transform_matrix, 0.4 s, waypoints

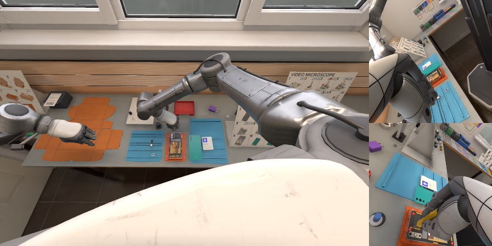R 504 -70 126, -2 0 -100, -58 -82 1, 4, tips 17 38 134, 26 58 135, 8 59 135, -11 38 70. L 452 300 273, -6 -16 -98, 31 94 -17, 0, tips 23 -48 87, 19 -52 135, 6 -47 80, -11 -44 71. Base. Head -18 60. Camera 120 -18 829, 47 -16 -87, -31 -95 0
right matrix: 0.816 -0.578 -0.015 0.504 -0.578 -0.816 0.004 -0.070 -0.015 0.005 -1.000 0.126; gripper: 0.004; thumb: 0.017 0.038 0.134; index: 0.026 0.058 0.135; middle: 0.008 0.059 0.135; ring: -0.011 0.038 0.070
left matrix: -0.950 0.306 -0.057 0.452 0.311 0.936 -0.165 0.300 0.003 -0.174 -0.985 0.273; gripper: 0.000; thumb: 0.023 -0.048 0.087; index: 0.019 -0.052 0.135; middle: 0.006 -0.047 0.080; ring: -0.011 -0.044 0.071
base: 0.000 0.000 0.000
head: -0.315 1.046

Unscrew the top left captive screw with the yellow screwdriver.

right matrix: 0.754 -0.657 -0.016 0.504 -0.657 -0.754 0.005 -0.070 -0.015 0.007 -1.000 0.126; gripper: 0.000; thumb: 0.020 0.055 0.128; index: 0.024 0.050 0.132; middle: 0.006 0.048 0.130
left matrix: -0.950 0.306 -0.057 0.451 0.311 0.936 -0.164 0.300 0.003 -0.174 -0.985 0.273; thumb: 0.022 -0.049 0.087; index: 0.018 -0.052 0.135
head: -0.313 1.046
